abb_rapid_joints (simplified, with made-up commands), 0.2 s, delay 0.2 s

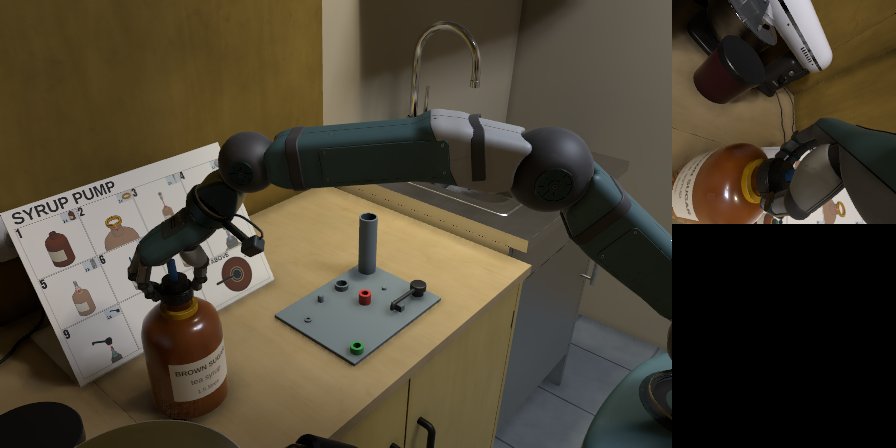R joints -35 41 57 41 -29, 657 422 1007, 27 -17 -95, 53 85 0, 41, tips 14 17 124, 23 73 126, 7 74 125. Torso joints 507. Camera -4 781 1500, 61 -64 -48, -72 -69 0
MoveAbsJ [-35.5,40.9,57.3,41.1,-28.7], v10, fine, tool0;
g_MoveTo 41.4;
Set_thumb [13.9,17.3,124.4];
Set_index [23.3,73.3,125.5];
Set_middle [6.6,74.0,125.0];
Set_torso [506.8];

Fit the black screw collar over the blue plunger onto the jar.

MoveAbsJ [-33.2,42.3,54.7,45.3,12.8], v100, fine, tool0;
g_MoveTo 26.2;
Set_thumb [16.6,29.3,122.3];
Set_index [22.1,66.5,124.3];
Set_middle [6.9,69.0,123.6];
